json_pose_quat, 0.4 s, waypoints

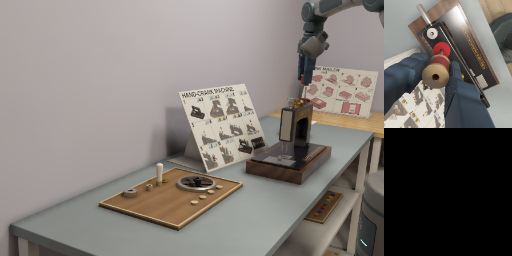R 282 -576 316, 1 -2 -100, -32 95 -2, 28. Base. Camera 518 1215 521, 10 -97 -23, -99 -12 5
{"arm": {"position": [0.282, -0.576, 0.316], "rotation": [0.004, -0.162, 0.987, -0.011], "gripper": 0.028}, "base": [0.000, 0.000, 0.000]}

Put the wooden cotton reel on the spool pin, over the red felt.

{"arm": {"position": [0.277, -0.580, 0.311], "rotation": [0.004, -0.162, 0.987, -0.017], "gripper": 0.026}}
